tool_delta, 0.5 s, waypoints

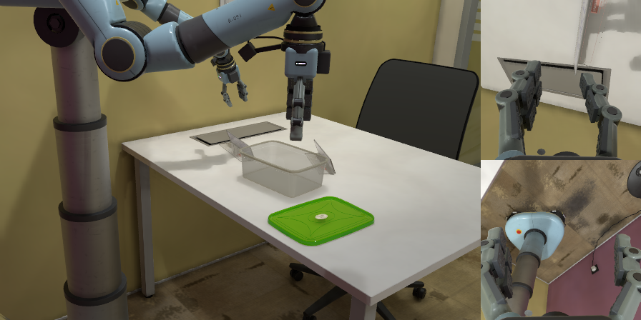R 105 259 854, 0 100 0, -14 0 -99, 104. L -6 443 1806, 24 91 34, -84 37 -39, 45. Camera 647, 1 35 94, 100 -2 0

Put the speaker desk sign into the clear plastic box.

R500500618 L523544609
